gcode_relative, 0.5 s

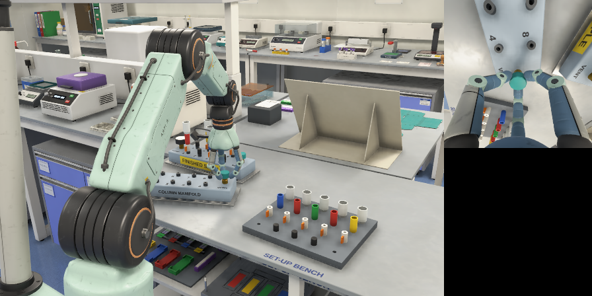R 552 194 82, 0 0 -100, 98 -21 0, 23, tips 0 -20 146, 17 10 146, -17 10 146. Base. Camera -403 -520 635, 74 56 -37, 59 -81 -4

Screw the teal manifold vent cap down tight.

G91 G1 X-0.1 Y-0.4 Z-0.3 A0.1 B0.5 C-57.9 S8.2
